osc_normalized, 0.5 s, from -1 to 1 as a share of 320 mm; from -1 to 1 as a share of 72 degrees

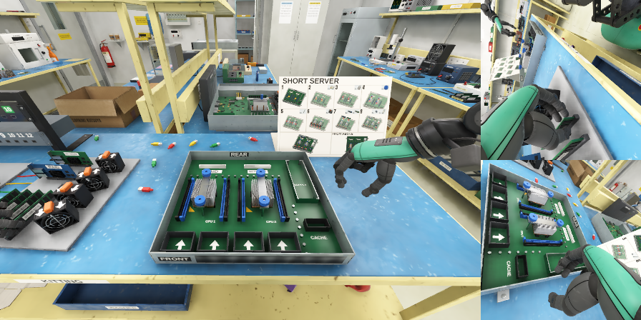R 448 -260 131, -1 0 -100, 64 77 0, 34, tips 15 22 124, 24 71 125, 6 71 126, -10 40 66, -21 39 60. L 398 561 38, 50 -2 -87, 5 100 1, 14, tips 15 -33 124, 24 -62 125, 6 -62 125, -10 -40 67, -21 -39 60. Base. Camera 159 0 432, 79 0 -61, 0 -100 0

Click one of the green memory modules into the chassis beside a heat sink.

[0.259, 0.273, -0.028, 0.121, 0.071, 0.308, 0.66, 0.001, 0.020, 0.000, 0.000, -0.024, 0.002, 0.000, -0.019, 0.000, 0.000, 0.000, 0.000, 0.000, 0.000, 0.000, 0.001, 0.000, 0.002, 0.000, 0.000, 0.000, 1.00, 0.001, -0.020, 0.000, 0.000, 0.025, 0.001, 0.000, 0.026, 0.000, 0.000, 0.000, 0.000, 0.000, 0.000, 0.000, 0.000, 0.000, 0.000]
